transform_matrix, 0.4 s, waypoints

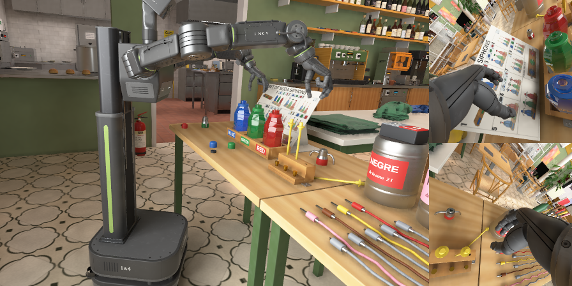R 696 -332 1034, 0 0 -100, 100 -2 0, 24, tips 12 21 105, 20 58 106, 5 56 105, -8 33 54, -18 33 48. L 544 221 992, 0 0 -100, -93 36 0, 63, tips 13 -2 105, 20 -77 105, 5 -77 105, -8 -34 55, -18 -33 50. Base. Camera 452 -1272 1123, -7 96 -28, 99 9 5
right matrix: 0.017 1.000 0.001 0.696 1.000 -0.017 -0.002 -0.332 -0.002 0.001 -1.000 1.034; gripper: 0.024; thumb: 0.012 0.021 0.105; index: 0.020 0.058 0.106; middle: 0.005 0.056 0.105; ring: -0.008 0.033 0.054; little: -0.018 0.033 0.048
left matrix: -0.360 -0.933 0.004 0.544 -0.933 0.360 0.004 0.221 -0.006 -0.002 -1.000 0.992; gripper: 0.063; thumb: 0.013 -0.002 0.105; index: 0.020 -0.077 0.105; middle: 0.005 -0.077 0.105; ring: -0.008 -0.034 0.055; little: -0.018 -0.033 0.050
base: 0.000 0.000 0.000

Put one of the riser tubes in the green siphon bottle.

right matrix: 0.020 1.000 0.000 0.697 1.000 -0.020 -0.003 -0.332 -0.003 0.000 -1.000 1.034; gripper: 0.075; thumb: 0.012 -0.008 0.104; index: 0.020 0.086 0.105; middle: 0.005 0.085 0.105; ring: -0.008 0.033 0.056; little: -0.018 0.033 0.050
left matrix: -0.360 -0.933 0.004 0.544 -0.933 0.360 0.005 0.221 -0.006 -0.002 -1.000 0.992; little: -0.017 -0.033 0.050
